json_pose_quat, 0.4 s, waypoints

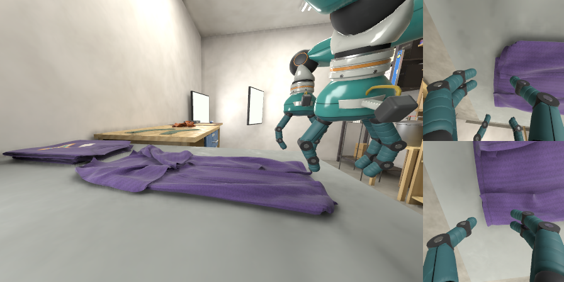R 423 -466 83, -8 8 -99, 74 67 0, 59, tips 0 -39 146, 12 38 147, -12 37 147. L 285 -363 82, 10 -27 -96, 72 68 -11, 58, tips 0 38 146, 12 -38 147, -12 -37 147. Base. Head -28 10. Camera 178 -44 168, 87 -46 -17, -47 -88 0
{"right": {"position": [0.423, -0.466, 0.083], "rotation": [0.050, -0.404, -0.913, -0.020], "gripper": 0.059, "thumb": [0.000, -0.039, 0.146], "index": [0.012, 0.038, 0.147], "middle": [-0.012, 0.037, 0.147]}, "left": {"position": [0.285, -0.363, 0.082], "rotation": [0.099, 0.383, 0.912, -0.104], "gripper": 0.058, "thumb": [0.000, 0.038, 0.146], "index": [0.012, -0.038, 0.147], "middle": [-0.012, -0.037, 0.147]}, "base": [0.000, 0.000, 0.000], "head": [-0.489, 0.176]}

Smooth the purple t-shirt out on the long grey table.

{"right": {"position": [0.414, -0.480, 0.067], "rotation": [0.031, -0.390, -0.920, -0.017], "gripper": 0.038, "thumb": [0.000, -0.023, 0.143], "index": [0.012, 0.025, 0.145], "middle": [-0.012, 0.025, 0.145]}, "left": {"position": [0.281, -0.357, 0.065], "rotation": [0.105, 0.382, 0.914, -0.085], "gripper": 0.039, "thumb": [0.000, 0.024, 0.144], "index": [0.012, -0.027, 0.146], "middle": [-0.012, -0.027, 0.146]}, "head": [-0.487, 0.176]}
